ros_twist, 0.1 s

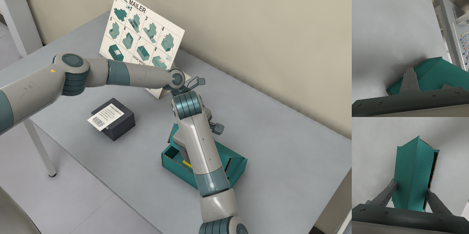R 654 20 123, 25 2 -97, -97 -5 -25, 94. L 757 41 44, 3 -64 -77, -22 -75 62, 0. Base. Camera 101 -368 1038, 50 43 -75, 65 -76 -1

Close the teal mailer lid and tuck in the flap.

right_twist: {linear: {x: 0.000, y: 0.000, z: 0.000}, angular: {x: 0.00, y: 0.00, z: 0.00}}
right_gripper: {position: 0.092}
left_twist: {linear: {x: 0.000, y: 0.000, z: 0.000}, angular: {x: 0.00, y: 0.00, z: 0.00}}
left_gripper: {position: 0.000}
cmd_vel: {linear: {x: 0.000, y: 0.000}, angular: {z: 0.00}}
